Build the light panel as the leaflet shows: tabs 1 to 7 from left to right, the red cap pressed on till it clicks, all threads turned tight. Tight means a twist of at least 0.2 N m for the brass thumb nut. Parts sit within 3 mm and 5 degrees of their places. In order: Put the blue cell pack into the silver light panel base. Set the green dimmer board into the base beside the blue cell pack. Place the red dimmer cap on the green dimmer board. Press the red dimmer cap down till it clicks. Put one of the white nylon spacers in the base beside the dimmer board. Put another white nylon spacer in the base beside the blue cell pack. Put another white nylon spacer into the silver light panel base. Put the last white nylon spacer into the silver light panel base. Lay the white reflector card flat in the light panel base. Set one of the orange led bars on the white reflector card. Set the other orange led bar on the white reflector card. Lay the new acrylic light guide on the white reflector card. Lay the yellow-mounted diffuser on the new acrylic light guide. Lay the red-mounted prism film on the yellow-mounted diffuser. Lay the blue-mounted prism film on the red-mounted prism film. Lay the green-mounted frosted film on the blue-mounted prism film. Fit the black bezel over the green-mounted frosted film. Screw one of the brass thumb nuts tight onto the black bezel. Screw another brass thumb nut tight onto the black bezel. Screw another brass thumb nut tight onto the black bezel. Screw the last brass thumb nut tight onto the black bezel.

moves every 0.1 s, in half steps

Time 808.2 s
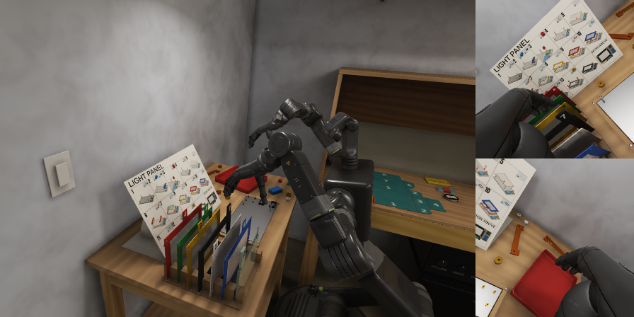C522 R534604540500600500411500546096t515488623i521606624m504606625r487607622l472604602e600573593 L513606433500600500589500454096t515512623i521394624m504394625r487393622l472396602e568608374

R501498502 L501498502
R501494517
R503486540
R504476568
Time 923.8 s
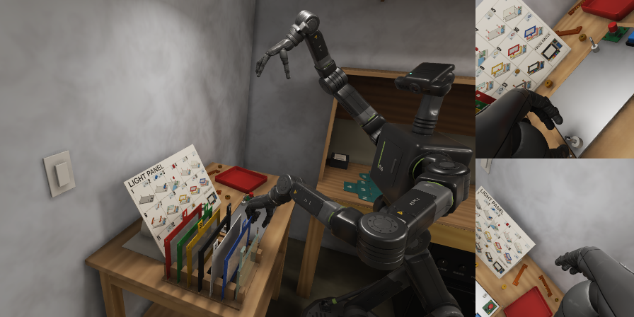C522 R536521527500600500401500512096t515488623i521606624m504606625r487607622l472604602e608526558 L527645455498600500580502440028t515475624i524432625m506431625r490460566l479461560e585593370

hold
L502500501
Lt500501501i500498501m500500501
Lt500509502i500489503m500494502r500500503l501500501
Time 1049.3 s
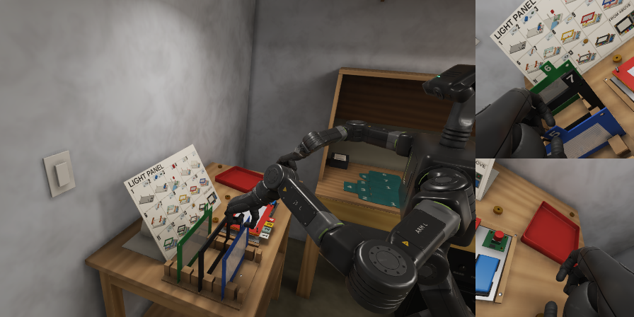C522 R563635534500600501426499568018t517524607i517570607m506543574r490541566l478539559e648582562 L509625418499600500593501464007t518469606i518437608m506457571r490460566l479461560e567590340

L504506501t500497500i500503500m500500504
Lt500495500i500505500m500500503
hold
Li501505500
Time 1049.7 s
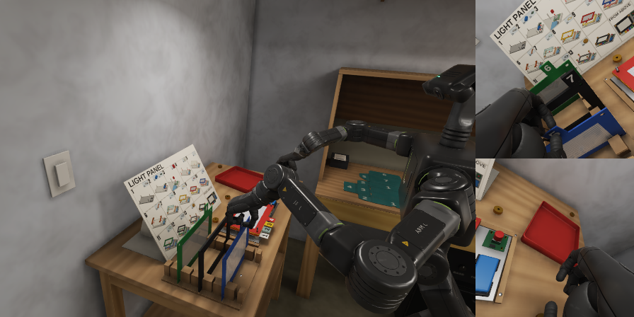C522 R563635534500600501426499568018t517524607i517570607m506543574r490541566l478539559e648582562 L509625418499600500593501464001t518465606i518441608m507457571r490460566l479461560e567590340

Li501505500
Lt500499500i501505500
Lt500498500i501505500
Lt500497500i500504500
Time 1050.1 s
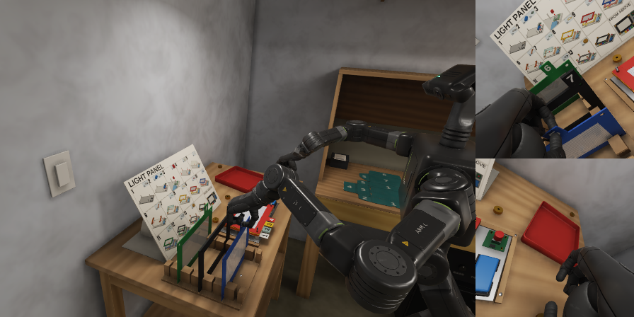C522 R563635534500600501426499568018t517524607i517570607m506543574r490541566l478539559e648582562 L509625418499600500593501464000t518463607i520447608m507457571r490460566l479461560e567590340

Lt499500500
Lt500497497i500504497l500500499
Lt501490494i502509493m500499500r500500497l500500497
Lt502484490i503514489m500500498
Lm500500497r500500497
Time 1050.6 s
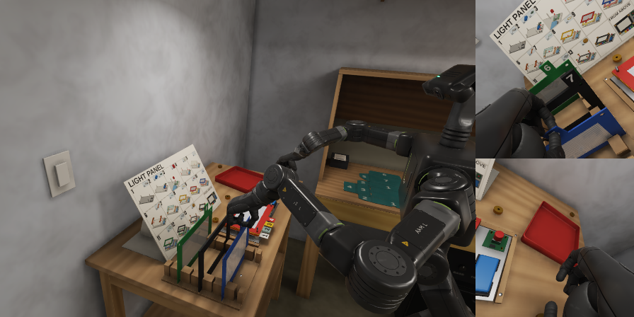C522 R563635534500600501426499568018t517524607i517570607m506543574r490541566l478539559e648582562 L509626418499600500593500464000t518462605i520449607m507456569r490460563l479461557e567590340

Lt502483490i503515489m500500497r500500497l501500498
L504490501m500500497l501499498
L504464501m500500497r500500497l501499498
L502432501m500500497r500500497l500500498
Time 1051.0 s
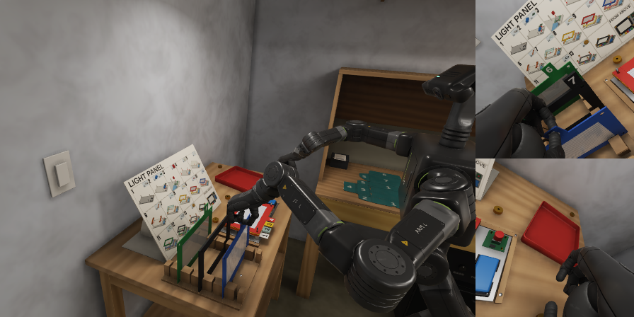C522 R563635534500600501426500568018t517524607i517570607m506543574r490541566l478539559e648583562 L509622418500600500593500464000t518462606i520449608m507456565r490460560l479460555e567589340

L504410501501502502500
L511404513503502505500m500499498r500499498l500500498
L521406535502500507500e478478525
L536430564504498509500e470484541
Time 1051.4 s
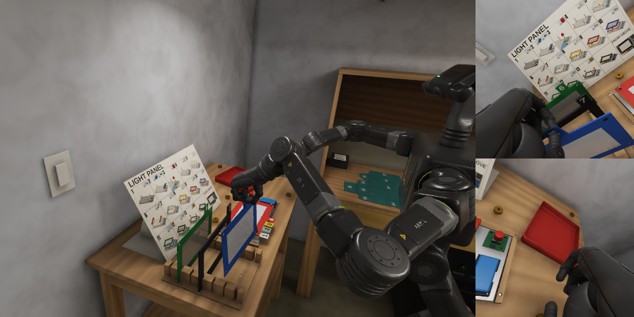C522 R563635534500600501426499568018t517524607i517570607m506543574r490541566l478539559e648582562 L511605422496600502593504463000t517461606i520449608m507455563r491459558l479460552e564585343

L548466590504498509500t503484490r499499499l500499499
L556498605504498509500
L561508610504496509500
L561510608505496512500r500499499l500499499
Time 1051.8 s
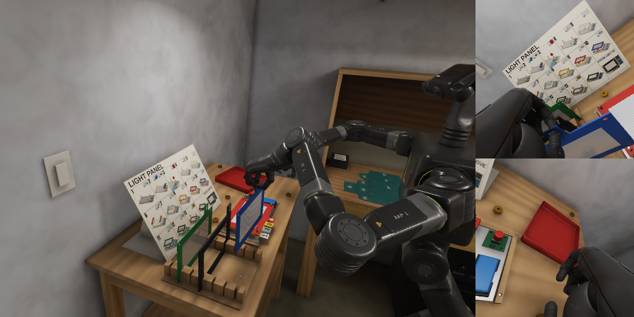C522 R563635534500600501426500568018t517524607i517570607m506543574r490541566l478539559e648582562 L521604442490599504593511466000t517461606i520449608m507455563r490459557l479459552e557586356

L563514609508496517500e469518591
L560520600510496524500e476522578
L553526585514498531500e486528565
L544530566517498536500
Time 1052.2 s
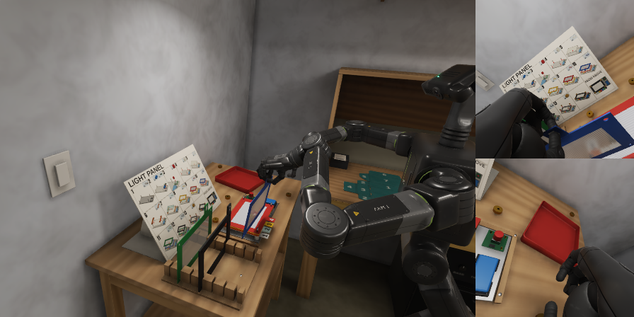C522 R563635534500600500426499568018t517524607i517570607m506543574r490541566l478539559e648582562 L531608461473596511591529469000t517461606i520449608m507455563r490458556l478458551e552590372

L536532551518498538500
L530532542518498538500
L526530534518498540500
L523530529516498540500
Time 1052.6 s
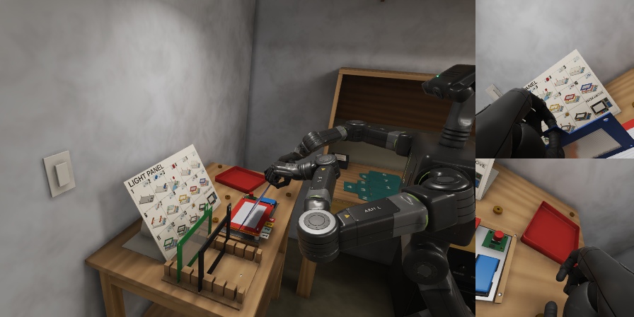C522 R563635534500600501426499568018t517524607i517570607m506543574r490541566l478539559e648582562 L535614470449584522580555475000t517461606i520449608m507455563r490458556l478458551e553599379

L522532525516500540500
L519532522516500538500e512540518
L517532519518500538500e513538520
L514530516518498540500e513538520
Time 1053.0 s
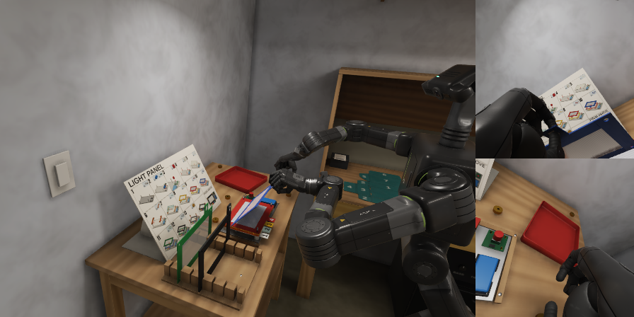C522 R563635534500600500426499568018t517524607i517570607m506543574r490541566l478539559e648582562 L538620475430565530563575483000t517461606i520449608m507455563r490458556l478458551e555607383

L514532516518498540500e516540523
L513532514518498540500e516538523
L513532514518500540500
L513534512516500540500
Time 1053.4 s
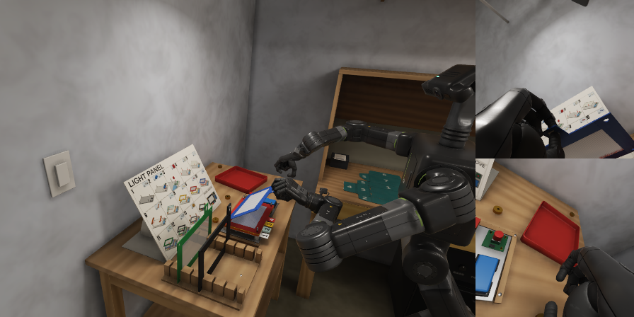C522 R563635534500600500426499568018t517524607i517570607m506543574r490541566l478539559e648582562 L540626478416541536541591493000t517461606i520449608m507455563r490458556l478458551e559615387

L511532511516500538500e535558516
L511532511518500538500e544568512
L509534511518498538500e545564517
L509532511518498540500e546558523
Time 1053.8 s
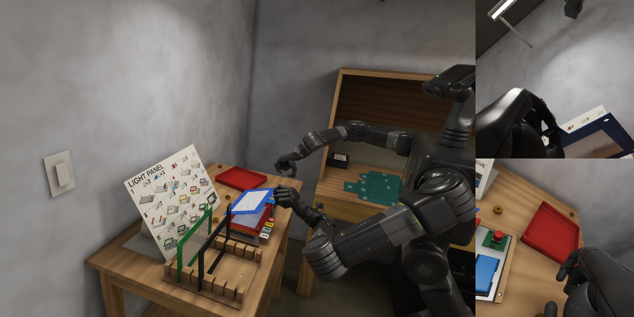C522 R563635534500600501426499568018t517524607i517570607m506543574r490541566l478539559e648582562 L541632480409514538517598505000t517461606i520449608m507455563r490458556l478458551e566626390

L507532510516500540500e549556524
L507532510516500538500e551552527
L506532510515500535500e547544534
L506524508511500528500e535532531
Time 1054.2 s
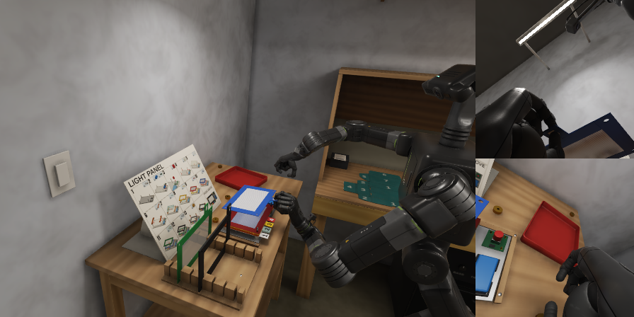C522 R563635534500600500426499568018t517524607i517570607m506543574r490541566l478539559e648582562 L542637483408487538492599515000t517461606i520449608m507455563r490458556l478458551e575636396

Li503516487r500499499
hold
hold
hold
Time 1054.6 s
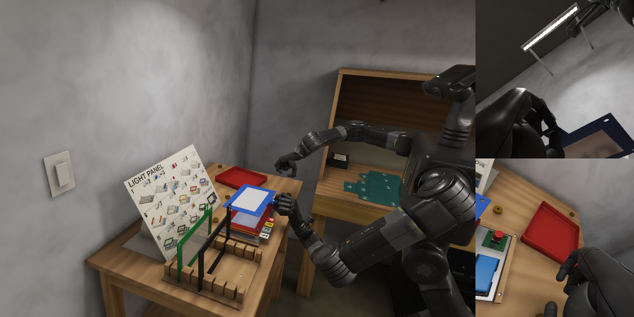C522 R563635534500600500426499568018t517524607i517570607m506543574r490541566l478539559e648582562 L543638483409483538489598516000t517461606i520449608m507455563r490457556l478458551e578638398

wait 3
L501498496
hold
L499498496
L501498496
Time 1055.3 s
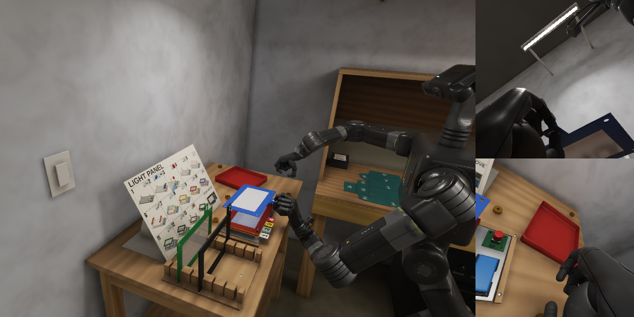C522 R563635534500600500426499568018t517524607i517570607m506543574r490541566l478539559e648582562 L543638483409483538489598516000t517461606i520449608m507455563r490457555l478458551e578638397

hold
hold
L501510498499496496500
L502524499498494491500
L502532499497492489500
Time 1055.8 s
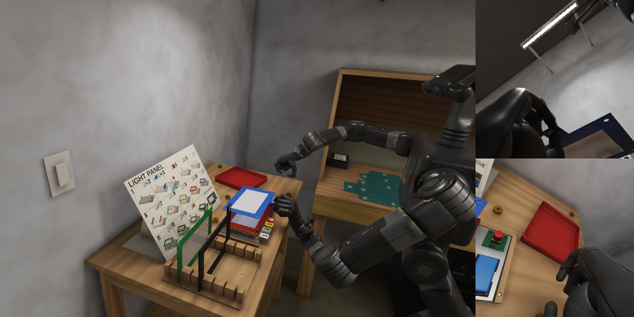C522 R563635534500600500426499568018t517524607i517570607m506543574r490541566l478539559e648582562 L543640483408486536491598515000t517461606i520449608m507455563r490457555l478458551e579639398

L503530497495494488500
L503518497496496491500
hold
L501498498
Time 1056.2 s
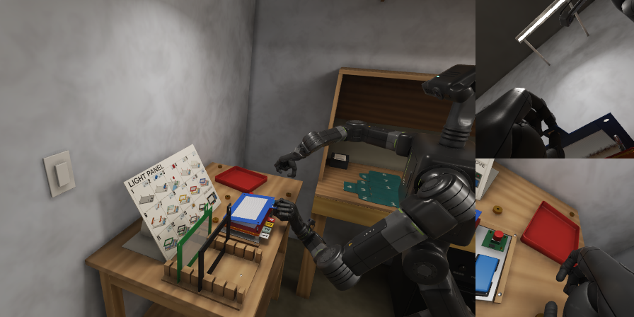C522 R563635534500600500426499568018t517524607i517570607m506543574r490541566l478539559e648582562 L543645482406493533497599513000t517461606i520449608m507455563r490457555l478458551e581641398

hold
hold
L501504498501500502500
L500512500
L501516498501500502500
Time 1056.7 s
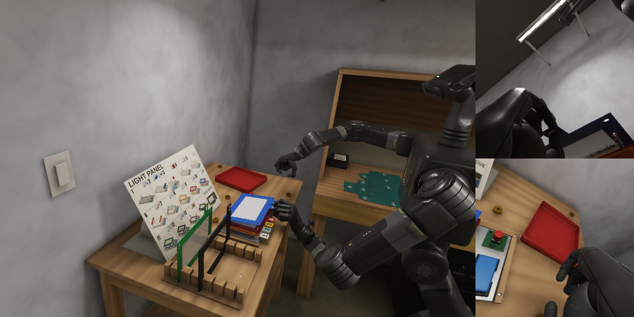C522 R563635534500600500426499568018t517524607i517570607m506543574r490541566l478539559e648582562 L543646483406492533496599513000t517461606i520449608m507455563r490457555l478458551e582641399

L502516499501500502500
L501516496501500504500
L502516499
L502514499499500498500e517510499
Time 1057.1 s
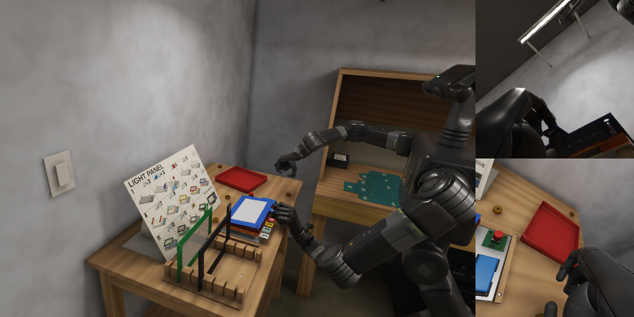C522 R563635534500600500426499568018t517524607i517570607m506543574r490541566l478539559e648582562 L543650483406490533494599514000t517461606i520449608m507455563r490457555l478458551e583642401

L502514499497500489500e518514488
L501512496494500484500
L501510498493500481500
L499506498492500477500
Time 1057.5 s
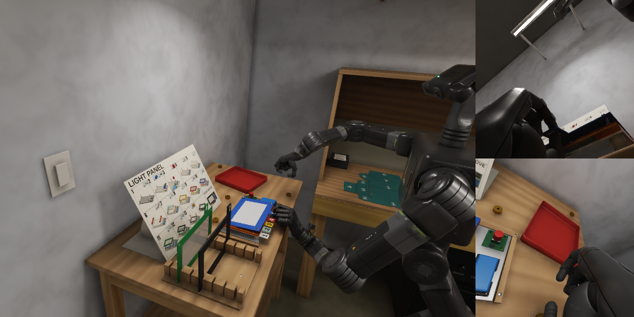C522 R563635534500600500426499568018t517524607i517570607m506543574r490541566l478539559e648583562 L543653483406499534503599510000t517462606i520449608m507455563r490457555l478458551e586644398

L499506498492500475500
L499506496493500479500
L501510498496500486500
L501512498496500491500
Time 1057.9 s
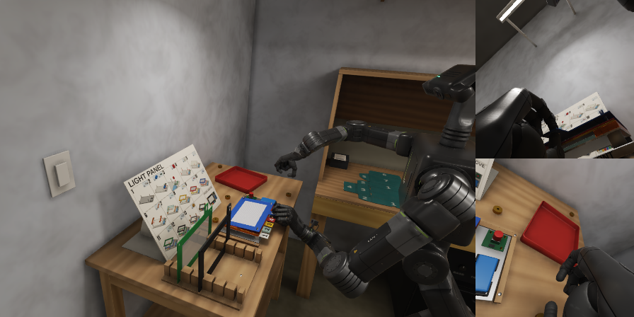C522 R563635534500600500426499568018t517524607i517570607m506543574r490541566l478539559e648582562 L543654483407513533516599506000t517461606i520448608m507455563r490457555l478458551e585645395

Lt503485491
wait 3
Lt503488493i502513491
Lt501496498i501505497
Lt500501500i500499500
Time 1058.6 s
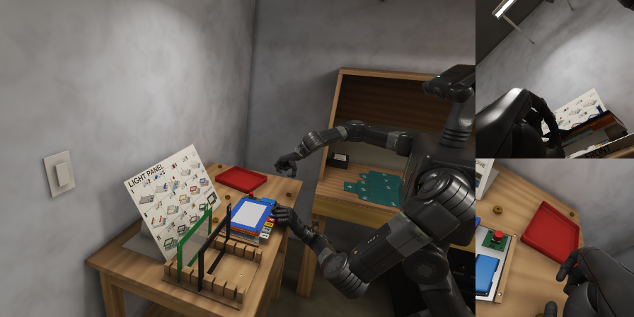C522 R563635534500600500426499568018t517524607i517570607m506543574r490541566l478539559e648583562 L543655483407516533518598505000t517462607i520448608m507455563r490457555l478458551e586645394

Lt500501500
Lt500502500i500498500
Lt500503500i500497500
Lt500507500i499492500m500500502r500501501l500501501
Lt500510501i498492500m500501506r500501502
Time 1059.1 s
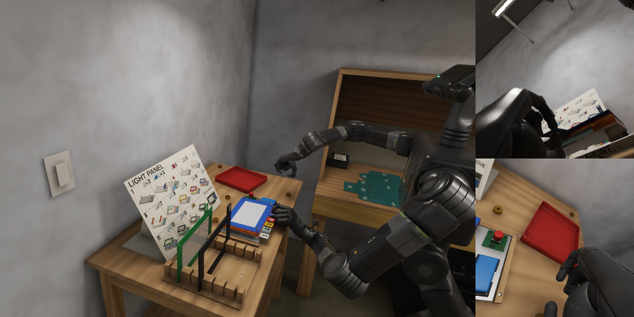C522 R563635534500600500426499568018t517524607i517570607m506543574r490541566l478539559e648582562 L543655483407516533519598505002t517465606i519441608m507455564r490458556l478459551e586645394

Lt500510502r500501505l501502505
Lt500508500m500500506r500501504l500501503
L503500497m499500506r500501507l500501503
L514500494497500497500t501504499l500501505
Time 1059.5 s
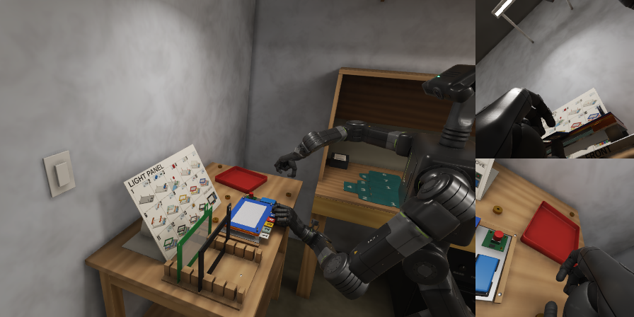C522 R563635534500600500426499568018t517524607i517570607m506543574r490541566l478539559e648583562 L543655483407516533519598505010t517472606i518438608m506456572r490459563l478460555e585645394

L527500487491502493500t501503500r500501505l501501504
L536498483489502489500m500500501
L536494483489502489500t500502500l501500501
L522466487492500492500l500500501
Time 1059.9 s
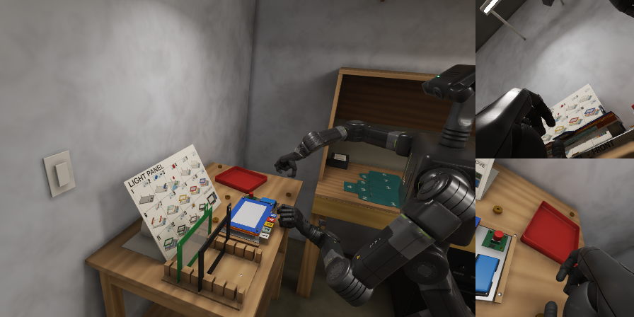C522 R563635534500600500426499568018t517524607i517570607m506543574r490541566l478539559e648583562 L549655480409525533526597498011t518473606i518437608m506457574r490460566l479461559e586645389

L503436490493500494500t499500500e477482477
L472410480493500488500t500496500e458468463
L447406467490502475500t499500501e450456449
L422414451485502463500t500497499i501503498m500500499r500500499l500500499e446446431
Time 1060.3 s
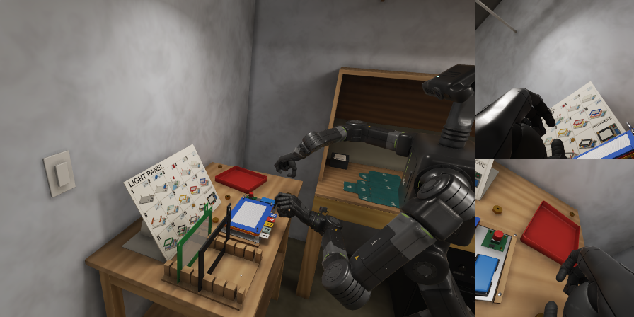C522 R563635535500600500426500568018t517524607i517570607m506543574r490541566l478539559e648583562 L542640476413538531538592492010t518472606i518437608m506457574r490460566l479461560e580640382

R501496496 L408430443483504456500t500499500i499500500m500500501r499500500l501500500e446434427
L401444437480504451500t500497499i500502499m501500500r500500499l500500499e445424429
L397448436481504449500t500499501i499498501m500500501r500500501l500500501e446414433
L399450439479504449500e451408443
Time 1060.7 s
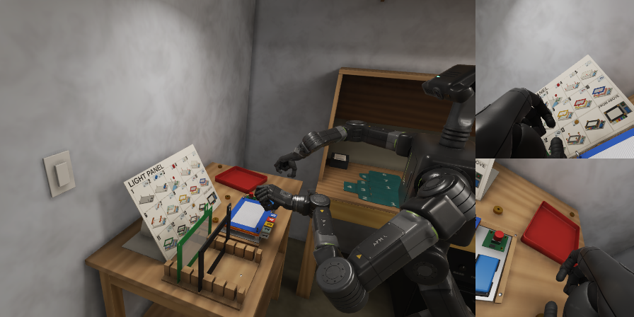C522 R563635534500600500426500568018t517524607i517570607m506543574r490541566l478539559e648583562 L523630464431567526564574480007t518469606i518438607m506457574r490460566l478461559e569626369

L397450438479502449500e456404450
L397450438480502447500
L396452440480502447500r500500499
L394452440480504447500
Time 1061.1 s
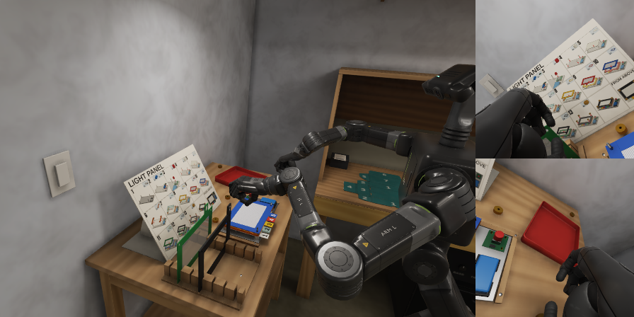C522 R563635534500600501426499568018t517524607i517570607m506543574r490541566l478539559e648582562 L503621452459590515585544470008t518469607i518437608m506457574r490460566l478461560e561608361

L398454441481504447500
L398454441481504449500
L405460447482504452500
L428486459486504461500
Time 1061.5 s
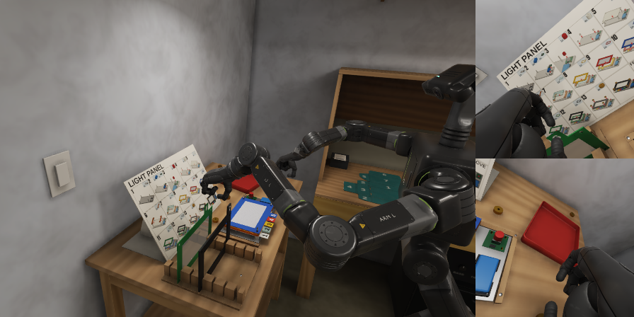C522 R563635534500600501426499568018t517524607i517570607m506543574r490541566l478539559e648582562 L484614440491600504593509465008t518469607i518437608m506457574r490460566l478461560e555595366

L452514472489502472500
L477522485
hold
hold
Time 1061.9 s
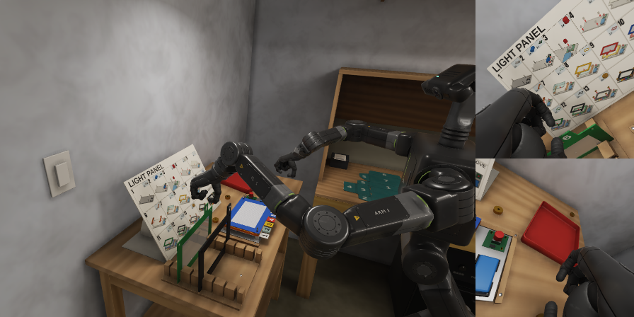C522 R563635534500600501426499568018t517524607i517570607m506543574r490541566l478539559e648582562 L480617438500600500593500464008t518469607i518437608m506457574r490460566l478461560e553592372

hold
hold
L502498499500500500500
hold
L502504501
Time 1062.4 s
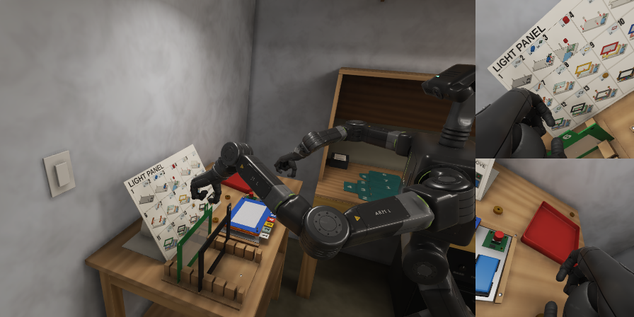C522 R563635534500600501426499568018t517524607i517570607m506543574r490541566l478539559e648582562 L480617437500600500593500464008t518469607i518437608m506457574r490460566l478461560e553592372

L503518503
L503528503498500499500
L504530501
L502528501
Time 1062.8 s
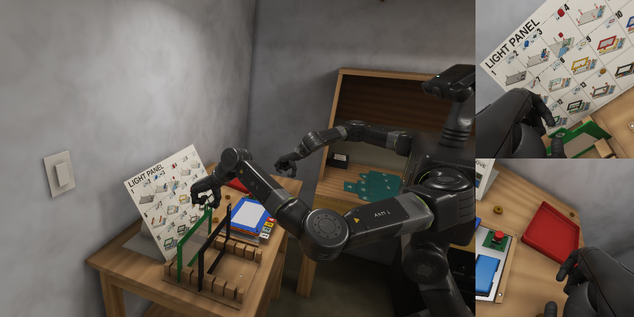C522 R563635534500600501426499568018t517524607i517570607m506543574r490541566l478539559e648582562 L480623438501600500593499464008t518469607i518437608m506457574r490460566l478461560e553594372

L502528501
L502522499
hold
hold
